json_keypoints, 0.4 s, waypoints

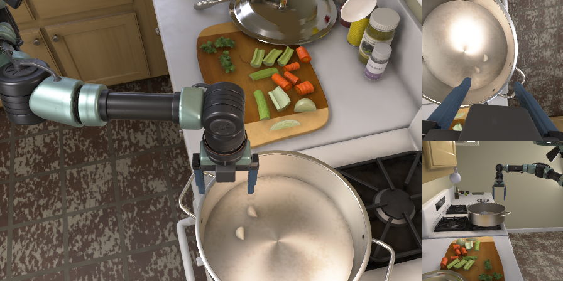R 607 3 238, 0 0 -100, -85 -52 0, 80. Camera 804 -307 971, -32 44 -84, 84 53 -4
{"arm": {"points": [607.1, 2.7, 357.9, 649.8, 28.6, 237.9, 564.6, -23.6, 237.9]}}

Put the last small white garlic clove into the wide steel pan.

{"arm": {"points": [570.5, 3.7, 389.1, 613.2, 28.7, 268.9, 527.6, -22.8, 269.3]}}
